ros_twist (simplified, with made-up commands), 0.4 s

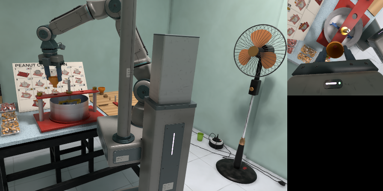R 332 408 238, 11 -8 -99, -58 -81 0, 54. Base. Camera -785 360 489, 89 -36 -29, -35 -93 7

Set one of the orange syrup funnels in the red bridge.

twist: {linear: {x: -0.001, y: -0.001, z: -0.047}, angular: {x: 0.00, y: 0.00, z: 0.00}}
gripper: {position: 0.044}
cmd_vel: {linear: {x: 0.000, y: 0.000}, angular: {z: 0.000}}
